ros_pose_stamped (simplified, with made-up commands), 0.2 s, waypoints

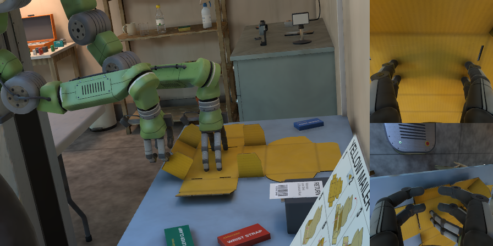R 373 -83 73, 1 38 -93, 1 93 38, 23, tips 18 -20 130, 18 20 130, -18 20 130, -18 -19 130. L 503 15 14, 1 0 -100, 0 100 0, 126, tips 18 76 146, 18 -76 146, -18 -75 146, -18 75 146. Base. Camera 766 -1410 594, -22 93 -30, 97 19 -13
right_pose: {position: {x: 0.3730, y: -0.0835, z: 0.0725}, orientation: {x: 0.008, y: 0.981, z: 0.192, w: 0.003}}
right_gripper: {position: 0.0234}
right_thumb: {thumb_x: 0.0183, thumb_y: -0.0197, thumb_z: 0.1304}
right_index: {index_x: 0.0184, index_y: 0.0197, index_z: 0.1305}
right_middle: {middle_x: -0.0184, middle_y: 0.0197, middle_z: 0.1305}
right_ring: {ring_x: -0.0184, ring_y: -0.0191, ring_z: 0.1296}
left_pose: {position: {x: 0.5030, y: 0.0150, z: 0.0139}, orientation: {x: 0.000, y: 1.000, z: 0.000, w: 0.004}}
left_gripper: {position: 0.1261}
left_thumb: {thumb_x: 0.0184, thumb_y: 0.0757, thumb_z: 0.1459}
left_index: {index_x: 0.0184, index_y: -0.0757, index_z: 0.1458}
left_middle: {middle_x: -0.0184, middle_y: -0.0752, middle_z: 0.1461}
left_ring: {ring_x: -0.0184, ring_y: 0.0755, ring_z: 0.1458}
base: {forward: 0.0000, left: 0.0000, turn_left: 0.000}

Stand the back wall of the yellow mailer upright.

right_pose: {position: {x: 0.3949, y: -0.0833, z: 0.0767}, orientation: {x: 0.005, y: 0.981, z: 0.193, w: 0.001}}
right_thumb: {thumb_x: 0.0183, thumb_y: -0.0201, thumb_z: 0.1308}
right_index: {index_x: 0.0184, index_y: 0.0198, index_z: 0.1305}
right_middle: {middle_x: -0.0184, middle_y: 0.0198, middle_z: 0.1305}
right_ring: {ring_x: -0.0184, ring_y: -0.0203, ring_z: 0.1304}
left_pose: {position: {x: 0.4991, y: 0.0167, z: 0.0031}, orientation: {x: 0.005, y: 1.000, z: -0.002, w: -0.001}}
left_gripper: {position: 0.1204}
left_thumb: {thumb_x: 0.0176, thumb_y: 0.0723, thumb_z: 0.1470}
left_index: {index_x: 0.0184, index_y: -0.0725, index_z: 0.1469}
left_middle: {middle_x: -0.0184, middle_y: -0.0730, middle_z: 0.1471}
left_ring: {ring_x: -0.0184, ring_y: 0.0716, ring_z: 0.1478}
base: {forward: 0.0001, left: -0.0001, turn_left: -0.001}
